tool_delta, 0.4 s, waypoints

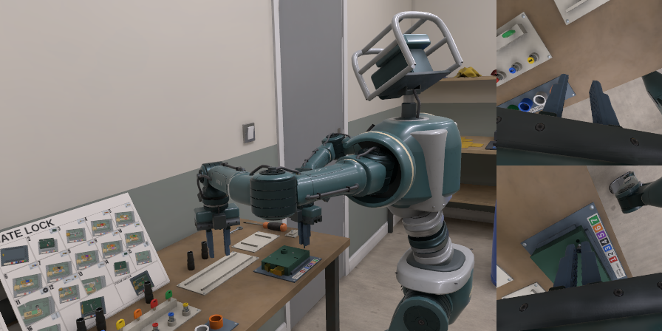R 152 530 1286, -1 100 0, 64 0 -77, 8. L -101 448 1045, 0 100 1, 97 0 26, 30. Base. Camera 595, -1 21 98, 100 5 0

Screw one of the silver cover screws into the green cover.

R501499506500500500499 L500500500 B500500500
